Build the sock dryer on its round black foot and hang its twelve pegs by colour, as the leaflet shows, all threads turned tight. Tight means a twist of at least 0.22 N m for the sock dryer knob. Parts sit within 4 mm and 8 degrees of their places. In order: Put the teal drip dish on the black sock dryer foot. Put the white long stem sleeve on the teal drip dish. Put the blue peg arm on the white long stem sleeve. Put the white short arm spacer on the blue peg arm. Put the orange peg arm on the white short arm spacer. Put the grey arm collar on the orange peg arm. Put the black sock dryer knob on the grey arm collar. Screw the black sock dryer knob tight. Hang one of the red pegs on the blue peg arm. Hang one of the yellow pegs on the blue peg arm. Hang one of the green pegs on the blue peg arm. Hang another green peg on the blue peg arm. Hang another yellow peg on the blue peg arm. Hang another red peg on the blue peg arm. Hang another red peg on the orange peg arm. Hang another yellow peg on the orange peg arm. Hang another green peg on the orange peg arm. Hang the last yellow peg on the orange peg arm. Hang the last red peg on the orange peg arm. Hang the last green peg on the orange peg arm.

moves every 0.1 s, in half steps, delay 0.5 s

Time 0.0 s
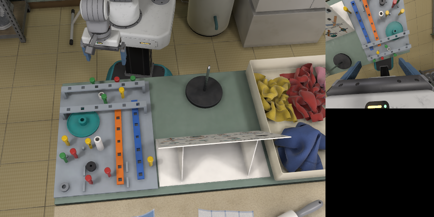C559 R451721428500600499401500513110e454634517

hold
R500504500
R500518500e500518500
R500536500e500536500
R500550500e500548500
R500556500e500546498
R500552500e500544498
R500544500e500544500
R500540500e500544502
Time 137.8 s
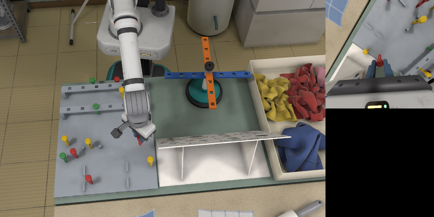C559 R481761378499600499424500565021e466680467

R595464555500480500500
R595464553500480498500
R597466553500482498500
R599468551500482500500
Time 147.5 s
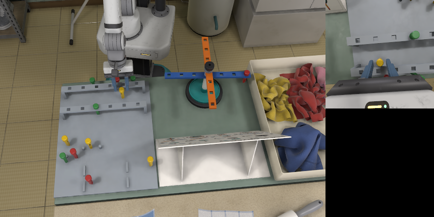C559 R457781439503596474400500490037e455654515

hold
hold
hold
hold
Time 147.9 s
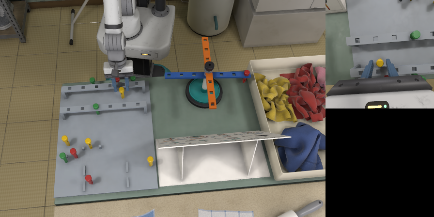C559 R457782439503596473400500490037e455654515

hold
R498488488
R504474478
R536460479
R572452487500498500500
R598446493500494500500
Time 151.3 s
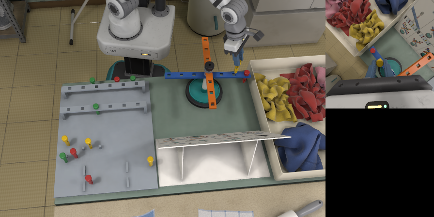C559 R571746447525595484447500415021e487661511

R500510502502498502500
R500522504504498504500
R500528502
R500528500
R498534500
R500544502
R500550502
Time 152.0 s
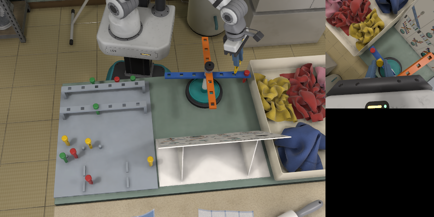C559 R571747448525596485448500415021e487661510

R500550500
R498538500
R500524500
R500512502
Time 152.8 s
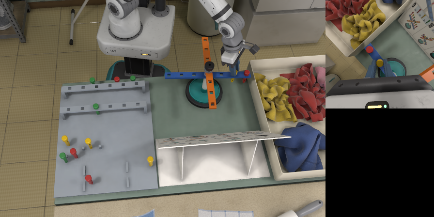C559 R571762448524596486448501415021e492664507

R500500500500500500511
hold
hold
hold
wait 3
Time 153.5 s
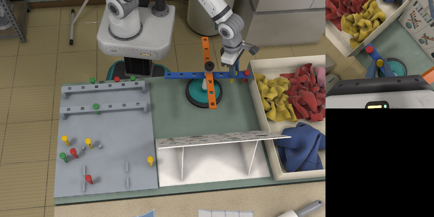C559 R571764448524596486448501415021e492664506

hold
R496484502
R490464504
R478434506
R464414507
R438416505502500502500
R414432503504500504505
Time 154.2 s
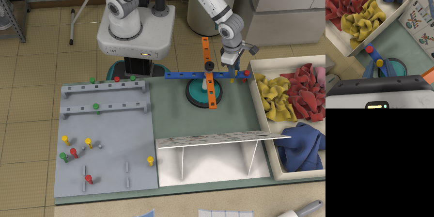C559 R571764448524596486448501415032e492664506

R396462499504502506500
R386486498504502506500
R382506494502502508500
R382514492502500508500
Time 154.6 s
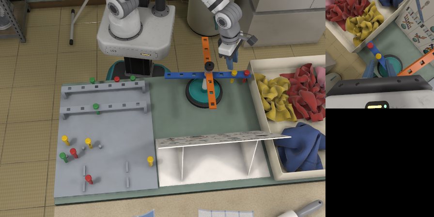C559 R567753449524596486448500415032e486660511

R382518492504500508500
R382518492504502506500
R382520488504502506500
R382522484502502508500
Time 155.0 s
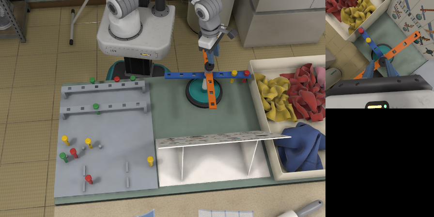C559 R544744449521597488447501415032e473655518

R384524480504502508500
R386526476504502508500
R386528472504500508500
R388530470502500508500
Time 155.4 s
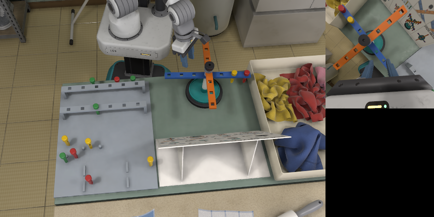C559 R520747447517598490446501416037e463653523

R390532466502502508500
R391534460502502508500
R393536454504502508500
R395536449504502508500
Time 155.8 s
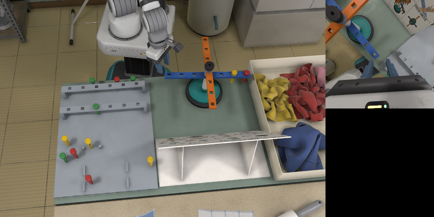C559 R497752443512599493446501416037e459653525

R395536449
R395536449502500506500
R393534452502502508500
R393530454502502508500
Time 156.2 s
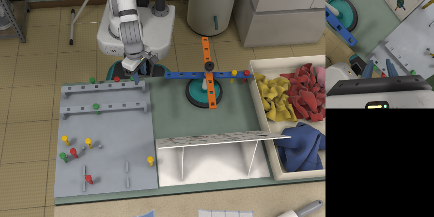C559 R475758436508600495445500416037e458653520

R399524463502500508500
R414520471502500506500
R444520483
R472522490
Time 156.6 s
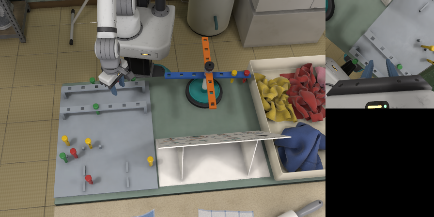C559 R454765426504600497445500417037e454656508

R492516498500500502500
hold
hold
hold
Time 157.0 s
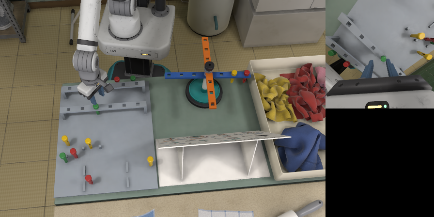C559 R435769420500600499444500417037e449660497

hold
R500512498
R498524498
R498534498500502500500
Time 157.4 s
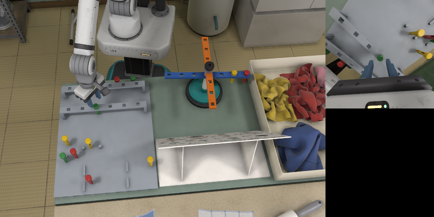C559 R433772419500600499444499417037e447661495

R498536500
R500532500
R500524500
R500512500
hold
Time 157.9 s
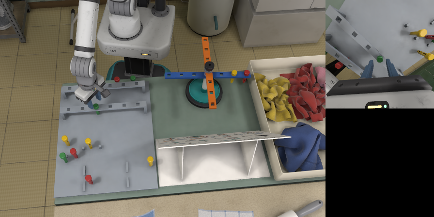C559 R433775419499600499444499417037e447662493

hold
R500498500500500500463
hold
hold
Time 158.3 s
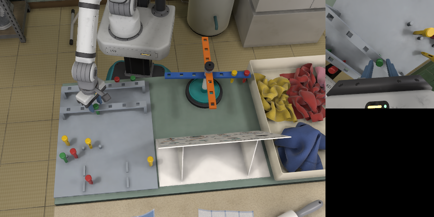C559 R432781419499600499443499418037e446664490

R500500500
hold
hold
hold
hold
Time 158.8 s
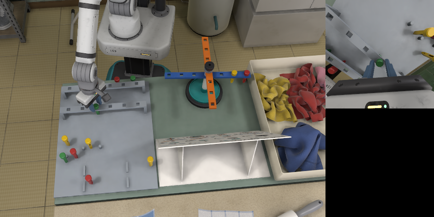C559 R432781419499600499443499418026e446664489

R500492500
R500482500
R500466500
R500452500
R500436500
R504428502500502500500
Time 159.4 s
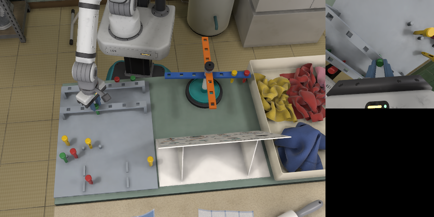C559 R432781419499600499443499418021e446664489

R528430504500512500500
R558438507500524500500
R588454513500532500500
R604464515500534500500
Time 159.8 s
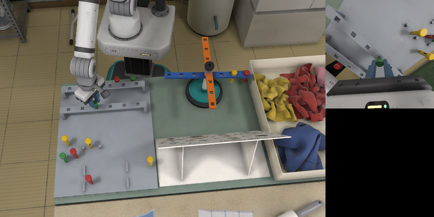C559 R432775419499600499443499418021e447662493

R610470516500536498500
R612470516500536498500
R612470518500536498500
R612468516500534498500
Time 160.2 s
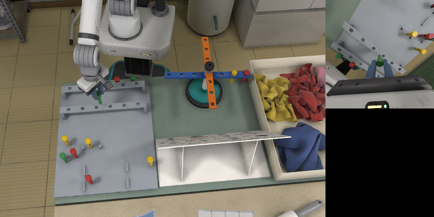C559 R440760420499600499434499425021e450658501

R612468518502534498500
R612466518502536498500
R610464518500536498500
R610464520500536500500
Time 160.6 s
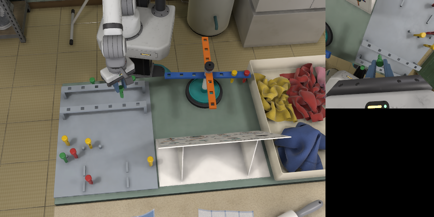C559 R462754423499600499418498443021e456656507

R608462522500536500500
R608460522500536498500
R608458522500534498500
R608458522500534498500
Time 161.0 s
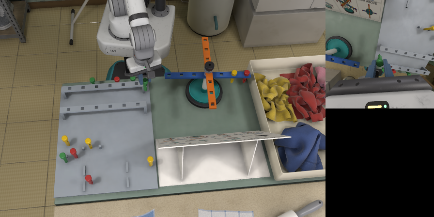C559 R485747427499600499406499465021e461656510

R608458524500534498500
R606458525500536498500
R604460527500536498500
R604470527500538500500
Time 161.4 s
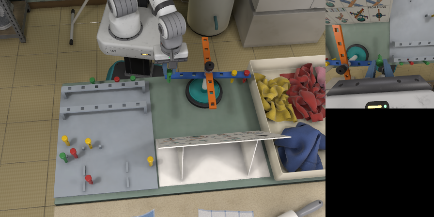C559 R507739431500600499401499490021e466656512

R598488527500538500500
R590510529500540498500
R576538531500540498500
R562560531500540498500
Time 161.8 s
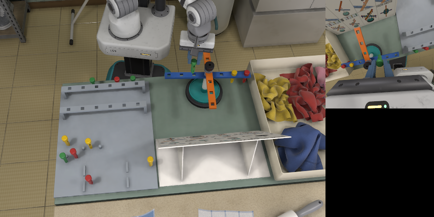C559 R526731436500600499401500511021e473657510

R546574527502534500500
R530576522500528500500
R516560514500518498500
R506538508500508498500
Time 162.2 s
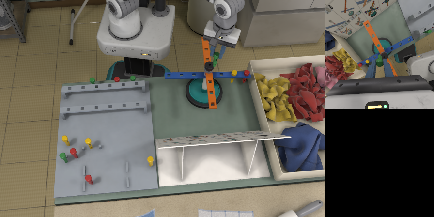C559 R548729442500600499409500541021e482660508

R500516502
hold
hold
hold
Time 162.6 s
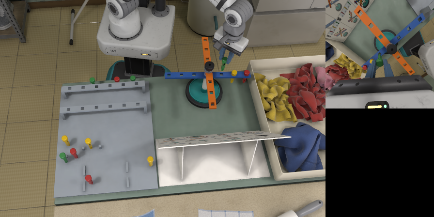C559 R557744447499600499420500561021e489663506

hold
hold
hold
R500510502
R502520504500498500500
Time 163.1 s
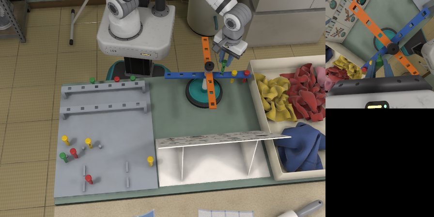C559 R558747447500600499421501562021e490663506

R502528504
R502528500
R500536500
R500544500
R500550500
R500548500
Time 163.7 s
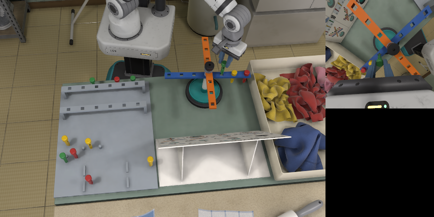C559 R558750448500600499421501561021e490663506

R498536500
R498524500
R500510500
hold
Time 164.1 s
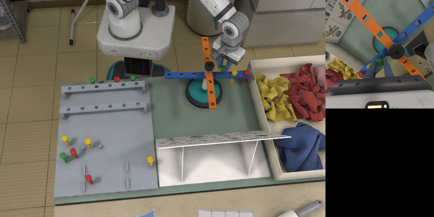C559 R558756448500600499421500561021e492665504

hold
hold
R500500500500500500511
hold
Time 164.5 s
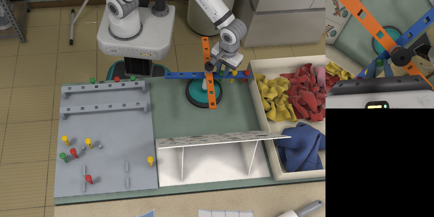C559 R558765448500600499421501561021e494666502

hold
hold
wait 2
R500484502
R502466502
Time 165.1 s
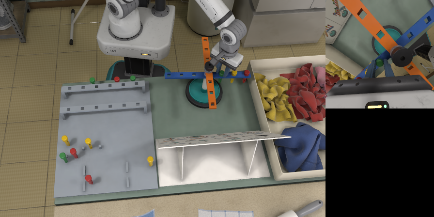C559 R558765448500600499421501561023e494666502

R512440510
R518424520500498500500
R512406528500496500500
R490404530500494500505
R450432523500488500500
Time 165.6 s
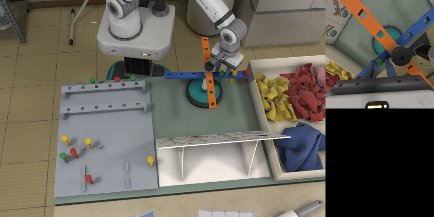C559 R558764448500600499421500561032e494666502

R414472513500482500500
R390506506500482500500
R388524500500482500500
R390534498500484502500
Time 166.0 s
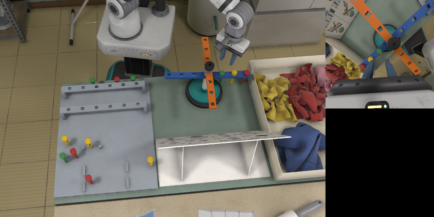C559 R560747452500600499420501560032e491663507

R390534496502484502500
R388534496500484502500
R388532496500482500500
R390534498500482500500
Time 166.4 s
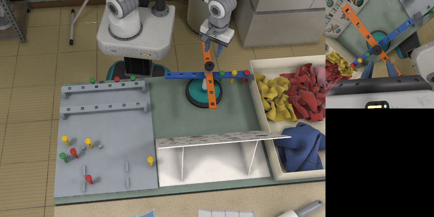C559 R543742455501600499414501550037e478657514

R390532496500484502500
R390532496500484502500
R390530496500484502500
R390530498500482502500
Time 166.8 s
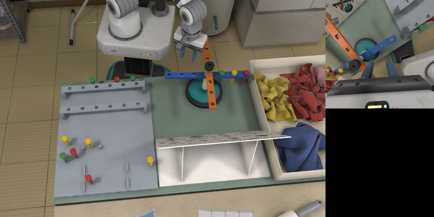C559 R520749454501600499408501540037e468654520

R388530498498482502500
R388530496498484502500
R388530496500484502500
R388530496500484502500
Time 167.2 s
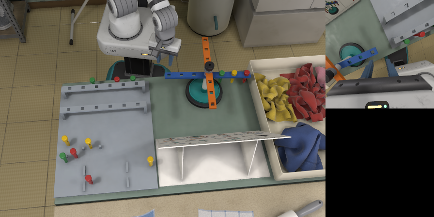C559 R498756453501600499404501528037e460653525

R388528496500482502500
R386526496500482502500
R386526494500484502500
R386522494500484502500
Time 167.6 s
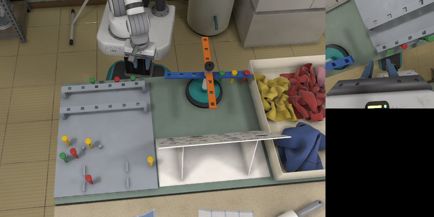C559 R475762453501600499401501517037e457652528

R388518496500484502500
R396512495500484502500
R412510497500486502500
R442514497
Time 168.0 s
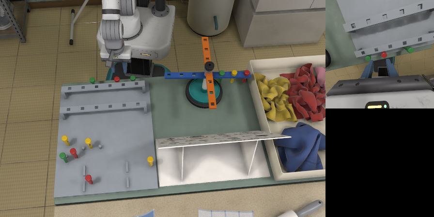C559 R452768452501600499400501504037e455653527

R472518498
R492514498
hold
hold
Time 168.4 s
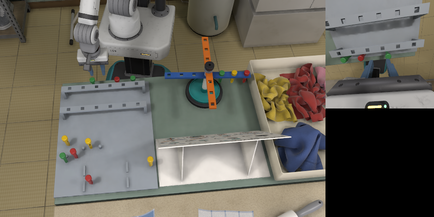C559 R431771451501600499400501493037e451653521

hold
hold
hold
R500510498500498500500
